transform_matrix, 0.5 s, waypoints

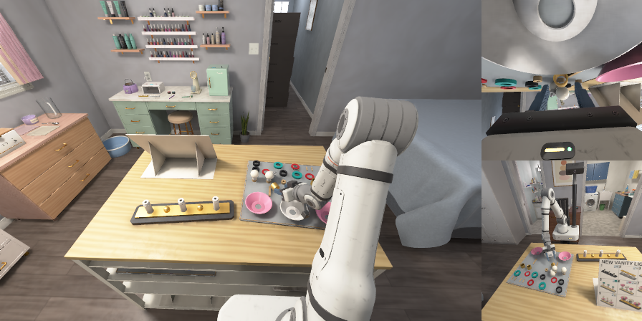R 583 -21 881, 70 38 -60, -47 88 1, 50. Base. Camera 9 152 1514, 78 3 -63, 3 -100 0
matrix: -0.535 -0.470 0.702 0.583 -0.278 0.882 0.380 -0.021 -0.798 0.008 -0.603 0.881; gripper: 0.050
base: 0.000 0.000 0.000

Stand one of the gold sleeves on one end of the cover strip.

matrix: -0.599 -0.467 0.650 0.621 -0.313 0.884 0.347 -0.003 -0.737 0.005 -0.676 0.855
